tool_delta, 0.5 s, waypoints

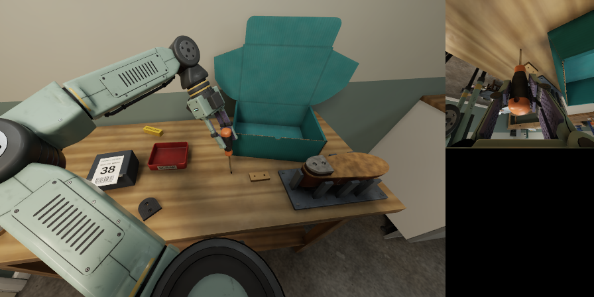R 8 334 364, 44 84 -31, 58 0 81, 33. Base. Head -4 46. Camera 499, 0 72 69, 100 0 0

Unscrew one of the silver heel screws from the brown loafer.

R498500504501548500496 B500500500 E499499
